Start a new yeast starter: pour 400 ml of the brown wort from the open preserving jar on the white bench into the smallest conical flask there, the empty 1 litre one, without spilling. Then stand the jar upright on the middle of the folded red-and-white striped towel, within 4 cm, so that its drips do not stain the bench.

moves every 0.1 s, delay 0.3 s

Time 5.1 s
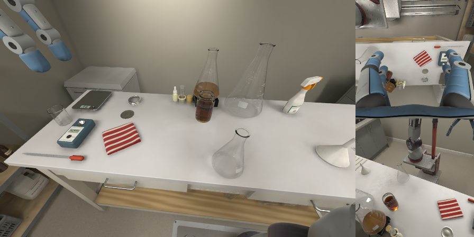C542 R444513295501600500401501510126t518426647i518574647m482574647r482426647e527471254

hold
R504504505501499498500t500504500i500496500m500496500r500504500
R511511512503497495500t500505500i500495500m500495500r500505500
R520520521504496492500
R528527530505494489500t500505501i500493502m500493502r500507502
R532531535505493487500t500516503i500476504m500476504r500524504
R534532536504493486500t500500499i500500499m500500499r500500499
R534533536502492487500t500505501i500490501m500490501r500510501
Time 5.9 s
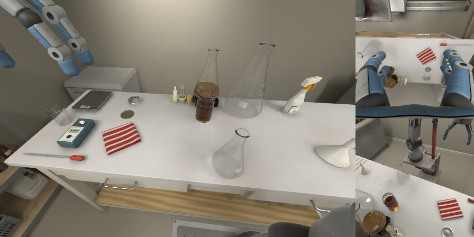C542 R450519302509599504401509506121t518431647i518568647m482568647r482432647e527471255

R534533536502492487500t500492498i500513497m500513497r500487497
R535533535501491487500t500495499i500509498m500509498r500491498
R534533535501490487500
R534533536500489486500
R535532535500488485500
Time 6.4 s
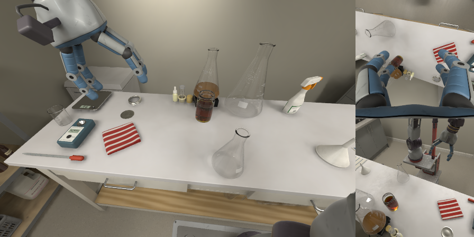C542 R469536321531594512406532493110t518436648i518561649m482561649r482439649e527471259

R535534535499486484500
R534534534498484483500
R532535532497483482500
R530534529496481481500
R526532525495481480500
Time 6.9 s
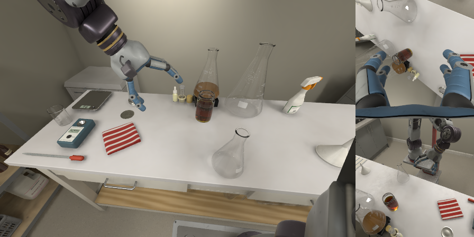C542 R489554340552583520422555471120t518432647i518568647m482568647r482432647e524473266

R523530522494481480500
R520528519493481480500
R517527517492482480500
R515526515492482480500
R514525513491483480500
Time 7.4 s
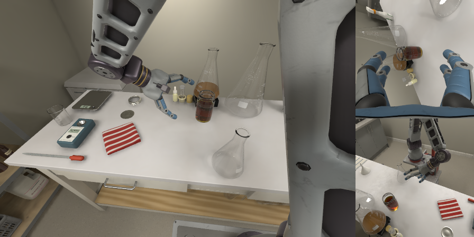C542 R504571355569564533460572444120t518432647i518568647m482568647r482432647e517478276

R513524512491483480500
R511524511491483480500
R510523509490483481500
R509523509490484480500
R509522509490484480500
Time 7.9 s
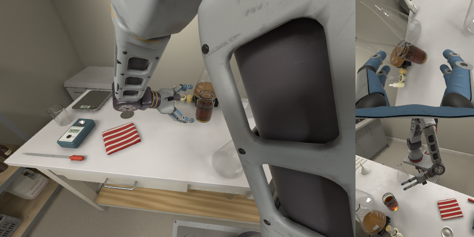C542 R512583363576543548508567426120t518432647i518568647m482568647r482432647e510485285

R508522508490483480500
R507522507490483480500
R506523507489484480500
R507522507489484480500
R508522507489483481500
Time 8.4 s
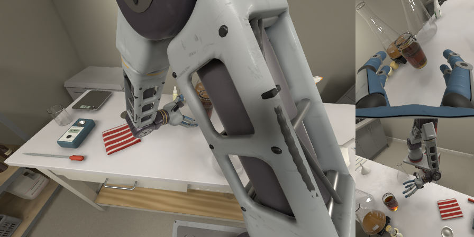C542 R517595368572526565552541425120t518432647i518568647m482568647r482432647e503494294

R507520507491485484500
R505515505493489487500
R503509503496493492500
hold
hold
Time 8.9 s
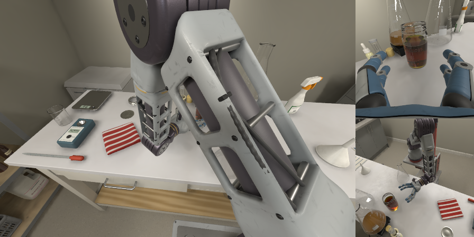C542 R520605371560518578578508438120t518432647i518568647m482568647r482432647e499503303

hold
R511505512
R523509525
R529510532499500500500
R527506531
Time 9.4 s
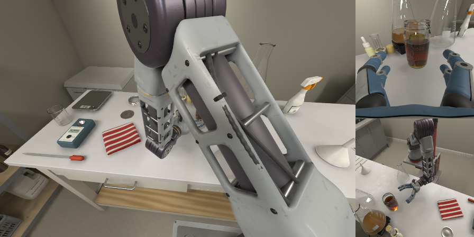C542 R521608373556517581582500443120t518432647i518568647m482568647r482432647e499504305

R526504533
R524501533
R519500527
R514500519
R507500510
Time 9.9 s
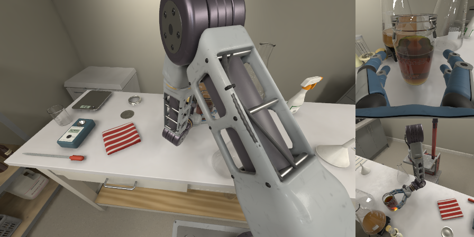C542 R535612390556518581582500443120t518432647i518568647m482568647r482432647e510508316

hold
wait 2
R500500500t500502500i500499500m500499500r500501500
Rt500506500i500496500m500496500r500504500
Ri500496500m500496500r500504500
Ri500496500m500496500r500504500
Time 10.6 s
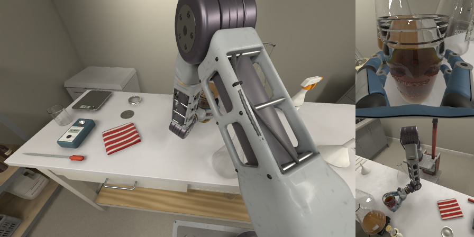C542 R540612397556518581582500443120t518432647i518568647m482568647r482432647e516510320

Rt500502500i500496500m500496500r500504500
Ri500496500m500496500r500504500
Rt500502500i500496500m500496500r500504500
Rt500502500i500496500m500496500r500504500
Rt500503500i500496500m500496500r500504500
Rt500503500i500496500m500496500r500504500
Rt500503500i500496500m500496500r500504500
Rt500503500i500496500m500496500r500504500
Rt500503500i500496500m500496500r500504500
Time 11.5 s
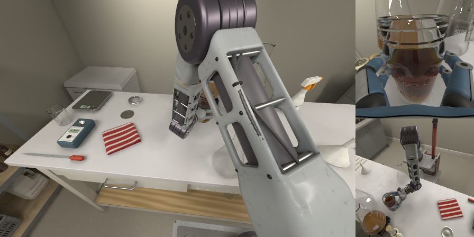C542 R540612397556518581582500443099t518442647i518557647m482557647r482443647e516510320

Rt500503500i500496500m500496500r500504500
Rt500503500i500496500m500496500r500504500
Rt500504500i500496500m500495500r500504500
Rt500504500i500495500m500501500r500499500
Rt500504500m500501500r500499500
Rt500506500i500489500m500488500r500512500
Rt500524498i500465495m500463495r500537495
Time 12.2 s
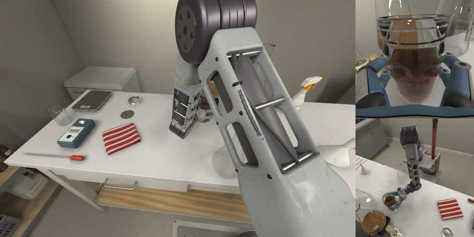C542 R540612397556518581582500443085t518449647i518549647m482551647r482449647e516510320

Rt500540492i500444482m500443483r500557483
Rt500544489i500439477m500439478r500561478
hold
Rt500541490m500439478r500560479
hold
Rr500559480
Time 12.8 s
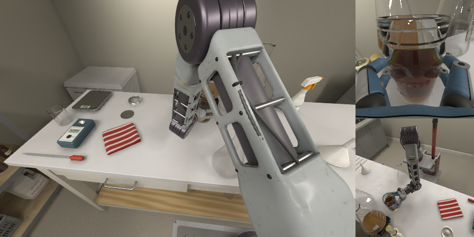C542 R540612397556518581582500443079t518452646i518547647m482549646r482452646e516510320

hold
R501499499
R500494496
R499487492500501500500
R496480484501503500500
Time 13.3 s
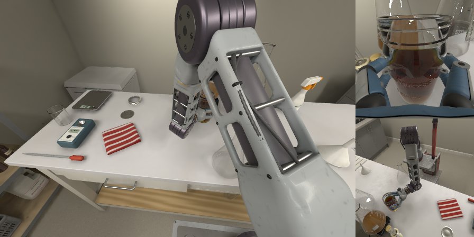C542 R540612397556518581582500443079t518453646i518547647m482549646r482452646e516510320

R494475475501505501500
R492475464500507501500
R492475457501510502500
R495477456502514503500
R499478459502516504500
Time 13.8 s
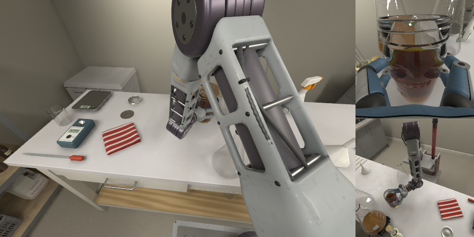C542 R539605390559518579580500440079t518453646i518547647m482549646r482452646e515504314

R503480468503517505500
R505482477504517506500
R508485486506516506500
R509486489507515507500
R509487491508515507500
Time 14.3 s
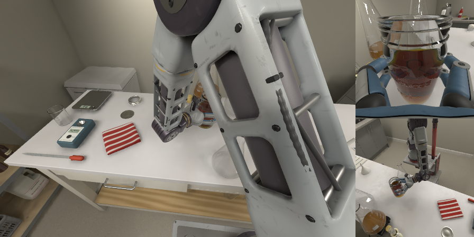C542 R538594368575519563563507423078t518453646i518547647m482549646r482452646e510494300

R508487489509514507500
R507489488509514507500
R506489486510514507500
R505489484510513506500
R504488482510513505500
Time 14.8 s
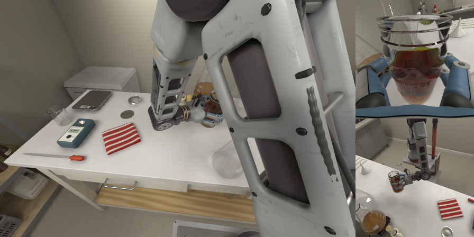C542 R542588361587522543538524411078t518453646i518547647m482550646r482453646e513490297

R503490483509512504500
R503492486507510503500
R503493490505508502500
R502494494504506502500
hold
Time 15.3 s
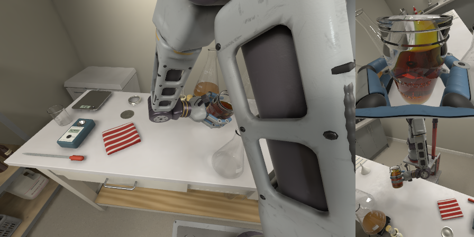C542 R545583352593525526513543411078t518453646i518548647m482550646r482453646e516487294

R500498499
hold
hold
R501496497503500502500
R503493494506500503500
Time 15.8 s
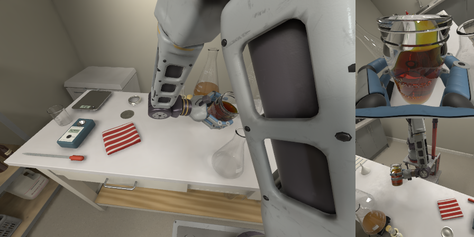C542 R546581349595526519504549413078t518453646i518548647m482550646r482453646e517486293

R504490491510500504500
R505489490512500504500
R505488490513500504500
R504490491514500504500
R503491491514501505500
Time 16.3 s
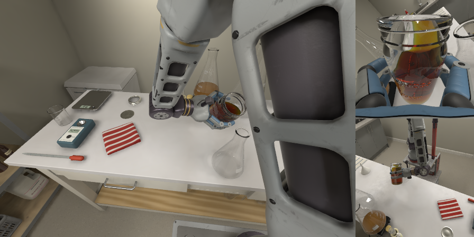C542 R548579347594527521503556417078t518453646i518548647m482550646r482453646e519484290

R502491492514501505500
R501491494514500504500
R501493497514500504500
R500495500513500504500t500544488i500436474m500435475r500562476
R499496503511500504500
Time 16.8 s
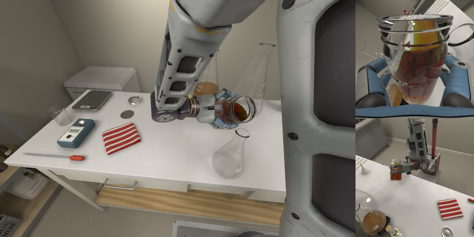C542 R550575343592528528497575433078t518453646i518548647m482550646r482453646e523479282

R498496503508500503500
R499497502506500502500
R499498501504500501500
R500499500502500501500
R500498500502500501500
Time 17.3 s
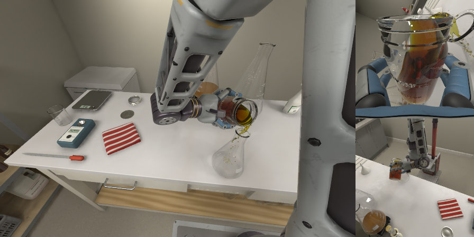C542 R550573343590527533493586450078t518454646i518548647m482550646r482453646e524477279

hold
hold
R499498500501500501500
R499498500502500501500
hold
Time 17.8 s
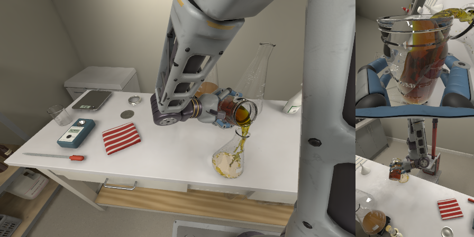C542 R550573343590526535492589455078t518454646i518548647m482550646r482453646e524477279

R500498499502500501500
hold
hold
R500498500501500500500
R500497500502500501500
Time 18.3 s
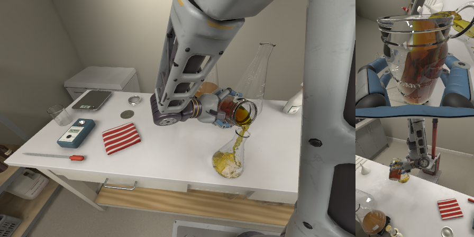C542 R550573343590526536491590456078t518454646i518548647m482550646r482453646e524477279

hold
hold
R499499500501500500500
R500498499502500500500
R500498500502500501500
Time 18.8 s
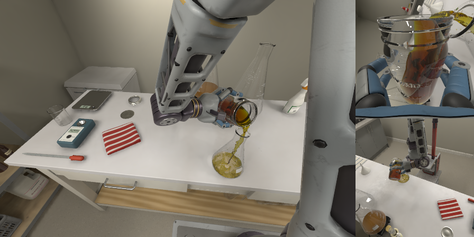C542 R550572343589526536490590458078t518454646i518548647m482550646r482453646e525477278

hold
R499498500501500501500
hold
R500498499501500501500
R500498499502500501500
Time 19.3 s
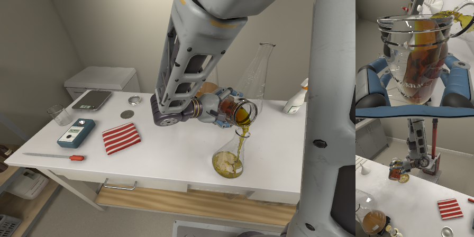C542 R550572343589526537490591460078t518454646i518548647m482550646r482453646e525477278

hold
hold
R500498500501500500500
hold
R500498500502500501500
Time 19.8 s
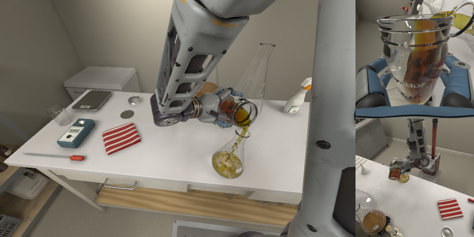C542 R550572343589526537489592462078t518454646i518548647m482550646r482453646e525477278

hold
hold
R499498500501500501500
hold
R500498499502500500500
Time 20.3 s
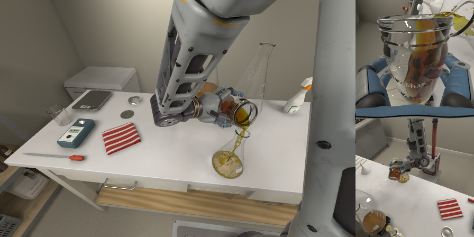C542 R550572343589526538489592463078t518454646i518548647m482550646r482453646e525477278

R500498499
R500497500501500501500
R499497500501500501500
hold
R500498500501500501500
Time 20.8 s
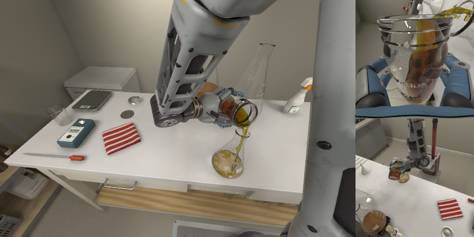C542 R550571343589525538489593465078t518454646i518548647m482550646r482453646e525476277

hold
R500498499502500501500
R499498499
hold
R500497500501500500500
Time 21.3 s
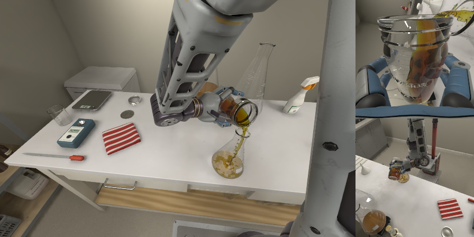C542 R550571343589525538488593466078t518454646i518548647m482550646r482453646e525476277

hold
R500498499502500501500
hold
R499498500
R499498500501500501500
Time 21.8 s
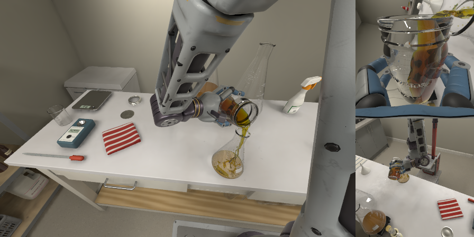C542 R550570343589525539488594468078t518454646i518548647m482550646r482453646e525476276

R500497500
hold
R500498500502500500500
R500498499
R500498499501500501500
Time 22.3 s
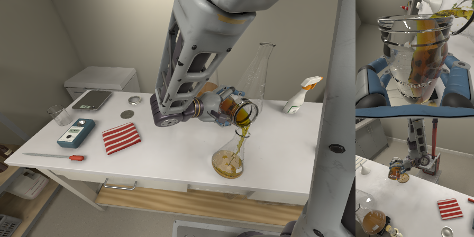C542 R550570343588525539487594470078t518454646i518548647m482550646r482453646e526476276

R500498499501500501500
R500498500
R499498500501500501500
R500498499
R500498499501500500500
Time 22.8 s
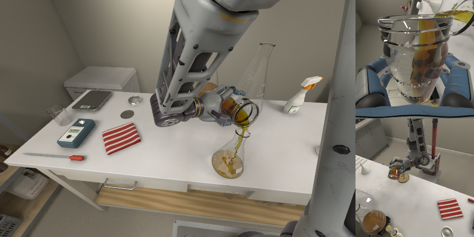C542 R550569343588525540486595472078t518454646i518548647m482550646r482453646e526476275

R500498499501500500500
hold
hold
hold
hold
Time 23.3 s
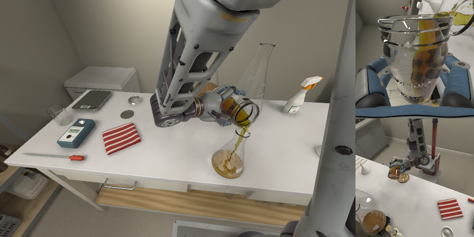C542 R550569343588524540486595473078t518454646i518548647m482550646r482453646e526475275

R500498500502500501500
R500497500503500501500
hold
R499498500501500501500
R500498500501500501500
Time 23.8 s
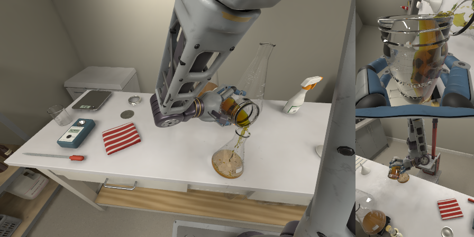C542 R550569343588524540486595473078t518454646i518548647m482550646r482453646e526475275

R500498500502500501500
R500498499
hold
R500498499501500500500
R500498500
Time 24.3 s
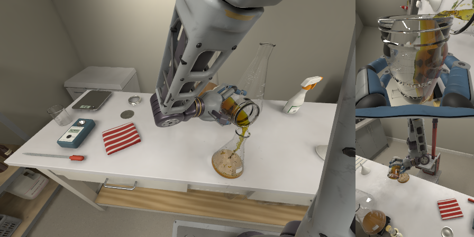C542 R550568343588524541485596476078t518454646i518548647m482550646r482453646e527475274

R500498500502500501500
R500498500
R500498499
R500498499501500500500
hold
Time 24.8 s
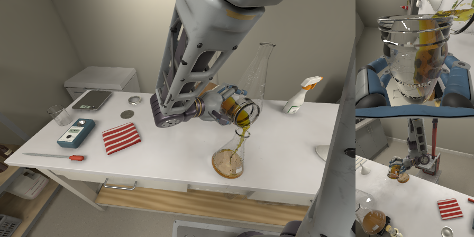C542 R550568343588523541485596478078t518454646i518548647m482550646r482453646e527475274

R500498500501500501500
R500498499502500501500
R500498499
R499498500
R500498500501500501500
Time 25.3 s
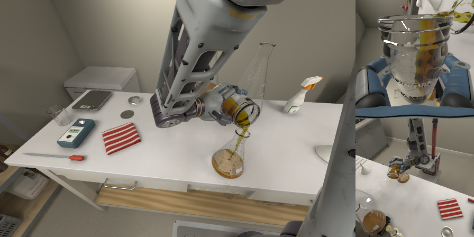C542 R550568343588523542484597480078t518454646i518548647m482550646r482453646e527475274

R500498499
R500498499501500500500
R499498500502500500500
R500498500
R500498499501500501500
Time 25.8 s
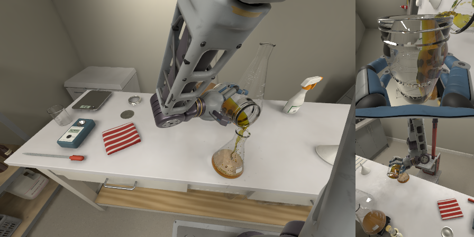C542 R550567342588523542483597482078t518454646i518548647m482550646r482453646e527474273

R500498499501500501500
hold
R500498500501500501500
hold
R500498499502500500500
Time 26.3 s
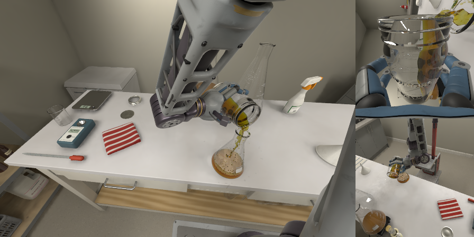C542 R550566342587523543483597484078t518454646i518548647m482550646r482453646e528474273

hold
R500499500500500500500
R500504500493500499500
R500510500486500496500
R499511500483500495500
